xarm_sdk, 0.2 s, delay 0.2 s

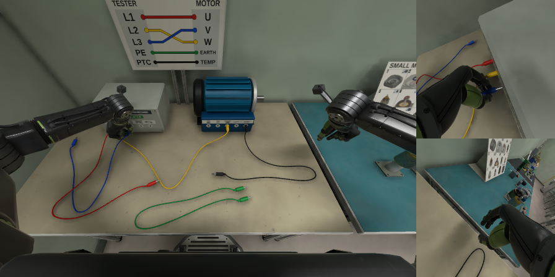R 455 -438 142, 7 2 -100, 30 -95 0, 21, tips 15 29 124, 24 65 125, 7 65 125, -10 40 66, -22 39 60. L 552 369 56, 30 -15 -94, 11 -98 19, 7, tips 15 -35 124, 24 -57 125, 6 -56 125, -10 -43 56, -22 -42 51. Base. Head 0 52. Camera 98 0 584, 62 0 -79, 0 -100 0
right.set_servo_cartesian([454.6, -438.1, 142.5, -179.8, -4.2, 17.3])
right.set_gripper_position(184)
right.move_thumb(14.9, 29.0, 123.9)
right.move_index(23.7, 64.9, 125.4)
right.move_middle(6.5, 64.8, 125.4)
right.move_ring(-9.8, 40.5, 65.8)
right.move_little(-21.6, 38.7, 59.8)
left.set_servo_cartesian([552.0, 369.1, 56.1, 168.7, -15.8, 9.6])
left.set_gripper_position(63)
left.move_thumb(15.2, -34.5, 124.0)
left.move_index(24.2, -57.1, 125.2)
left.move_middle(5.6, -56.1, 124.9)
left.move_ring(-10.0, -42.9, 55.7)
left.move_little(-21.8, -41.7, 50.9)
base.move(0.0, 0.0, 0.0)
head.move(0.0, 51.6)

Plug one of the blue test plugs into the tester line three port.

right.set_servo_cartesian([455.2, -438.2, 142.1, -179.7, -4.2, 17.3])
right.set_gripper_position(186)
right.move_thumb(15.0, 28.9, 123.9)
right.move_index(23.8, 65.4, 125.5)
right.move_middle(6.5, 65.3, 125.6)
right.move_ring(-9.9, 41.2, 65.1)
right.move_little(-21.4, 38.6, 59.8)
left.set_servo_cartesian([553.8, 368.6, 56.5, 168.7, -16.0, 9.6])
left.set_gripper_position(0)
left.move_thumb(17.1, -54.6, 117.0)
left.move_index(22.2, -46.1, 122.2)
left.move_middle(5.6, -47.1, 120.9)
left.move_ring(-10.1, -43.2, 55.4)
left.move_little(-21.5, -41.7, 50.9)
base.move(0.1, 0.0, 0.0)
